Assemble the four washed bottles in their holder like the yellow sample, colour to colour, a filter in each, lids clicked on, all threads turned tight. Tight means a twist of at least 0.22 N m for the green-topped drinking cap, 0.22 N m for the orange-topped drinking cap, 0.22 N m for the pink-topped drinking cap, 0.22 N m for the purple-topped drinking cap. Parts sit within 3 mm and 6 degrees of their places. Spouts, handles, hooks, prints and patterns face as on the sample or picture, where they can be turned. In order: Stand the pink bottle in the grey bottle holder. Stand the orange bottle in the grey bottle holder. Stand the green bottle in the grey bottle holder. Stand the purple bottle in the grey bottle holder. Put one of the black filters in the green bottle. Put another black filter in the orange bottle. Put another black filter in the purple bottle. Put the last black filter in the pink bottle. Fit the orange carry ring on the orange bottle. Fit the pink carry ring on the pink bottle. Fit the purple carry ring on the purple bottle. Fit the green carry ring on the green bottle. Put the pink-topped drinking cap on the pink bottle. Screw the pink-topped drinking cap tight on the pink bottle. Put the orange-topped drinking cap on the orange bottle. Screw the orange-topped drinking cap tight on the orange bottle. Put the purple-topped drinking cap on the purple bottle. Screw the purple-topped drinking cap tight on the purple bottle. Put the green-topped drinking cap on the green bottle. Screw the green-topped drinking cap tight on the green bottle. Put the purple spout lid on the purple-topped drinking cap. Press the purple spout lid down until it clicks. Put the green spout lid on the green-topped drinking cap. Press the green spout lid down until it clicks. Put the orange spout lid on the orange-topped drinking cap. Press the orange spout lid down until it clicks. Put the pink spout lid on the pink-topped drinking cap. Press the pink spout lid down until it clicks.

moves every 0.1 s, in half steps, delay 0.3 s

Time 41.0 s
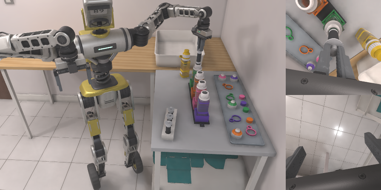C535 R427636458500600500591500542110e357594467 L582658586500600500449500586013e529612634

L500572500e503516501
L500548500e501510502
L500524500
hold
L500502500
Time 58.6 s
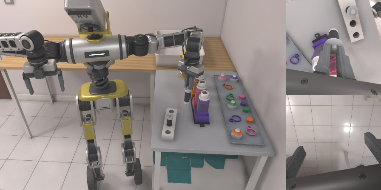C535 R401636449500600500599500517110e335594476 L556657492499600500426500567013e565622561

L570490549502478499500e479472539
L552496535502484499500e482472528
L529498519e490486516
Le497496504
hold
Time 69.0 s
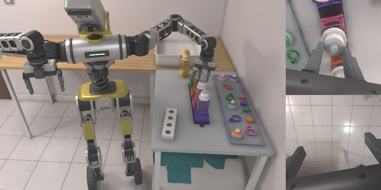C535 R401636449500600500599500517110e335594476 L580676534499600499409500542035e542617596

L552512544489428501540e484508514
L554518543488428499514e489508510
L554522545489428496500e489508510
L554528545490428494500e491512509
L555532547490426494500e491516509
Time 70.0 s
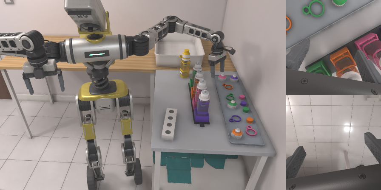C535 R401636449500600500599500517110e335594476 L608684558517598486437500422085e537622601

Re500498500 L555550551498426487500e523518483
L553552552500426487500e531516477
L553556552501428488500e538518469
Re499502498 L552560553504428489500e542526458
L548558550504432489500e545528450
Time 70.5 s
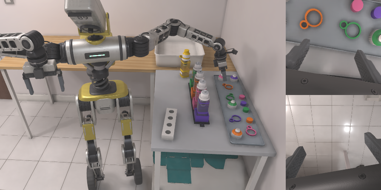C535 R401636449500600500599500517110e335594476 L624696572532595500502500400085e542626597

L537548540505444491500e541530452
L527536529506458493500
L514518516503478496500
L504504505
hold
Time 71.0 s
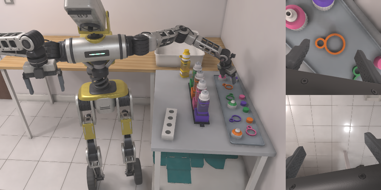C535 R401636449500600500599500517110e335595476 L636711585534591524558500418085e553634585

hold
hold
hold
L499520498
L498540496
L498542496
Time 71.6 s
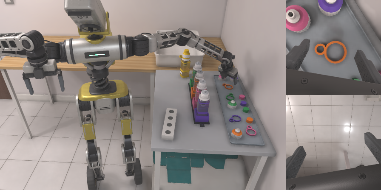C535 R401636449500600500599500517110e335595476 L637713587533591526563500422085e554634584

L499534498
L500518500500498500500
L500506500
hold
L500500500500500500481
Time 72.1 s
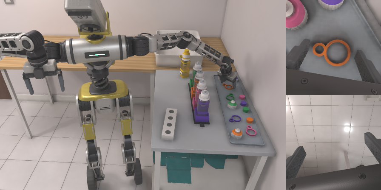C535 R401636449500600500599500517110e335595476 L637721586533591526563500422085e555638581

hold
hold
hold
hold
L500500500500502500492
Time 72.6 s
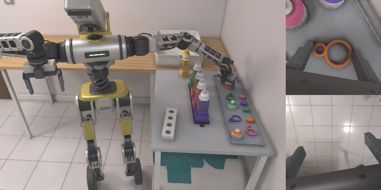C535 R401636449500600500599500517110e335595476 L637722586533591526563500423072e555638581

hold
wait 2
L497472499500498500500
L492442497500496500500
L472422491501488502500e476452538
L452412483500480500500
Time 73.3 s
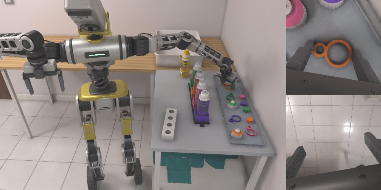C535 R401636449500600500599500517110e335595476 L637721586533591526563500422072e555637582

L440410475500476500500
L432414473500472500500
L426420469500468500500e468462531
L423424468501468502500
L418430468501466502500
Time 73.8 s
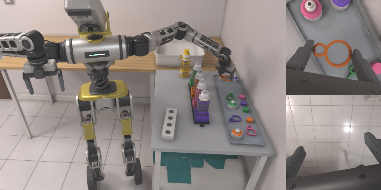C535 R401636449500600500599500517110e335595476 L626699582529591531574500433072e547622592

L415434465499464503500
L411438462498464501500
L407444462500462500500e483486510
L402456462501460502500e488496508
L404470461499460503500e490480502
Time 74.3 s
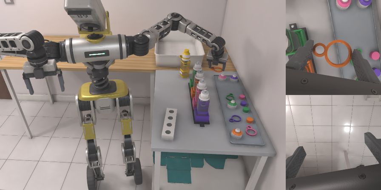C535 R401636449500600500599500517110e335594475 L604678572518591538591499458072e540613597

L419488465499466503500e496470495
L439502474499474503500e501482493
L465508486499486503500
L487504495
hold
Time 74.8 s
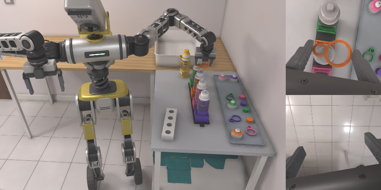C535 R401636449500600500599500517110e335595476 L581670562505590543599499490072e538608598

hold
L502518499500498500500
L501536497
L499548498
L500550500
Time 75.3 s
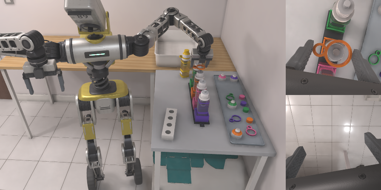C535 R401636449500600500599500517110e335595476 L578671561502591542600500494072e538608597

L500542500
L500532500
L500516500
L500504500
hold
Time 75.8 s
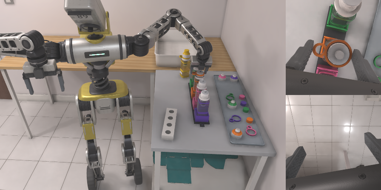C535 R401636449500600500599500517110e335595476 L578683561502590543600500495072e541610596

hold
L499502498498500501513
hold
L500500500500500500500
Le499506503
L500500500
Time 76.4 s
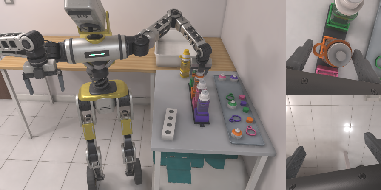C535 R401636449500600500599500517110e335595476 L578684561502591542600500495085e541610596

hold
hold
L500472500
L502444499
L508438489500508500500
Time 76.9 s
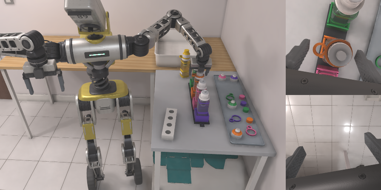C535 R401636449500600500599500517110e335595476 L578684561502591542600500495085e541611596

L521452475500518500500
L542480449500534500500e534506473
L558508426500546500500e554518455
L565524414500554500500e558520444
L569532412500556500500e554520441
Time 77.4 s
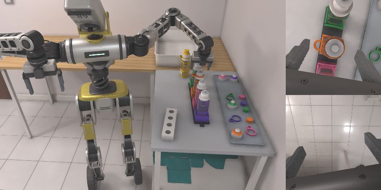C535 R401636449500600500599500517110e335595476 L581672557506591542599500485085e543609594

L567534413500556500500e548522442
L567538413499556498500e542520443
L567542413499556498500e537524443
L565544412499556498500e534528442
L563544413499556498500
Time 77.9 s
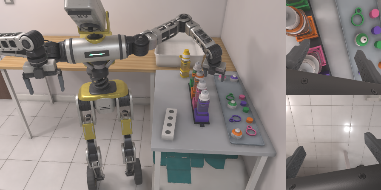C535 R401636449500600500599500517110e335595476 L599679534525591533579501439085e557615578

L563546413499556498500
L564550415499554498500
L563550413499554498500
L560552416499554498500
L558554417500552500500
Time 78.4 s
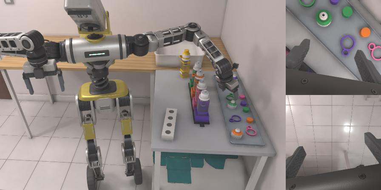C535 R401636449500600500599500517110e335594476 L616691510539591516537501407085e565622561

L557556420500550500500
L553556424497548499500
L543548440497538499500
L530536457499528498500
L518518476499516498500
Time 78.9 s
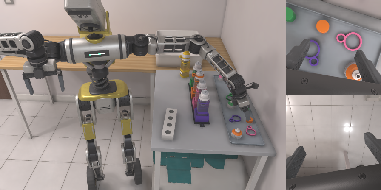C535 R401636449500600500599500517110e335594476 L632706487541591496490501401085e568633540

hold
hold
hold
L499522503500498500500
L497540504500496500500
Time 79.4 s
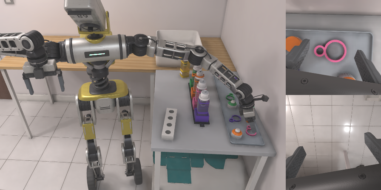C535 R401636449500600500599500517110e335594476 L638713479540591488472500404085e567638532

L497542504
L499534503
L500520500
hold
hold
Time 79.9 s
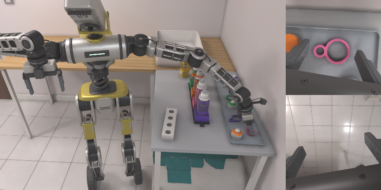C535 R401636449500600500599500517110e335594476 L637720480541591489474500403085e566642530

L500498500500500500481
hold
hold
hold
hold
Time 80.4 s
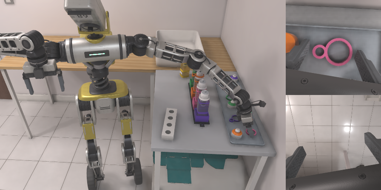C535 R401636449500600500599500517110e335594476 L637722479541591489474500403071e565642529

L501500502500500500493
hold
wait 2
L498472501500498500500
L494442505500494500500
L475424523500482500500
